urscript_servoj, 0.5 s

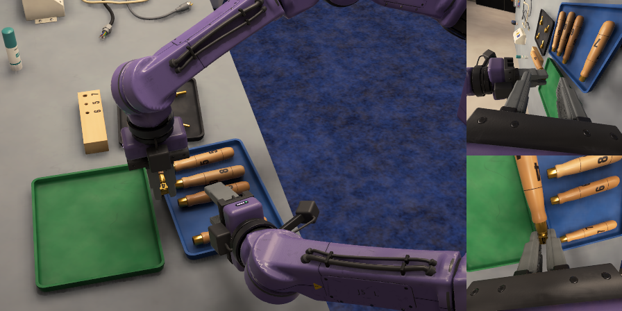R joints 120 4 10 52 14 -86 -49, 643 -235 96, -7 1 -100, -98 19 7, 13. L joints 97 15 66 66 17 -47 9, 594 -121 140, 0 -94 -34, 0 34 -94, 42. Torso joints 686. Camera 901 636 976, -30 -68 -67, -91 41 -1
servoj([2.0910, 0.0750, 0.1749, 0.9117, 0.2507, -1.4951, -0.8517]) # right
rq_move(220) # right
servoj([1.6884, 0.2555, 1.1541, 1.1524, 0.2951, -0.8155, 0.1542]) # left
rq_move(142) # left
set_torso([0.686])

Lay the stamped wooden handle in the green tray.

servoj([2.0865, 0.1063, 0.2492, 0.9386, 0.1036, -1.3852, -1.2975]) # right
rq_move(255) # right
